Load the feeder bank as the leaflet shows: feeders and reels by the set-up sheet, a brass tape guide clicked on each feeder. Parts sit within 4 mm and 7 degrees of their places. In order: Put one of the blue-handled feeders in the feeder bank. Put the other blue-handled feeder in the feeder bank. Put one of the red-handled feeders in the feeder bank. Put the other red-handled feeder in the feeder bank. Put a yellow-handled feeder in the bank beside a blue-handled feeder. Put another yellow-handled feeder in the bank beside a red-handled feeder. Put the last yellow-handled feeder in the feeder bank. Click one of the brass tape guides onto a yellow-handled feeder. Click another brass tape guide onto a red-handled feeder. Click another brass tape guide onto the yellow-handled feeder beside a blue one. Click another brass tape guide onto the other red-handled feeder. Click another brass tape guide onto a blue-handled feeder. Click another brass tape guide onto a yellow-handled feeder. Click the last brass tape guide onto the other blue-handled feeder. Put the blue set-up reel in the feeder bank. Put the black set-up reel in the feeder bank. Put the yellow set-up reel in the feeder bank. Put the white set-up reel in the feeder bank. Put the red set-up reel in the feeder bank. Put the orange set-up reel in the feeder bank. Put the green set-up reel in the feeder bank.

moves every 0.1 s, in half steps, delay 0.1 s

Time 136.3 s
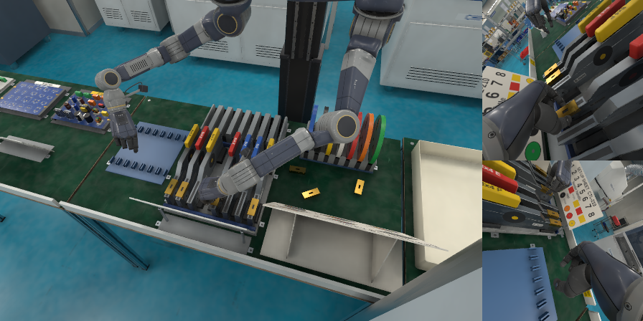C554 R390696413484598492546500411016t515525624i515568625m506543574r490540566l479539559e428656500 L465709364500600500595500468008t516470624i518438626m507455562r490457556l478458551e559654387

L503500503t500493498i500507498
Lt500501500i500499500
L503494503t500502500i500498500
L503478503t500503500i500497500e501486491
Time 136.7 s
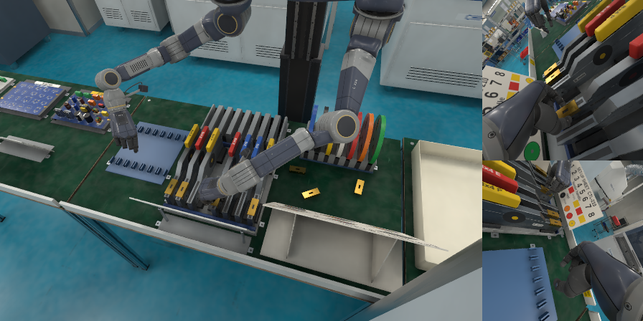C554 R390696413484598492546500411016t515525624i515568625m506543574r490540566l479539559e428656500 L465710364500600500595500468011t516472624i517436626m507455562r490457556l478458551e558655387

L502460501t500503500i500496500
L504436499t499503500i499496500m500501505r500502504l500501503
L502420501t499501500i498498500m500501506r500501504
L502424501m500499507r500502507l501502506
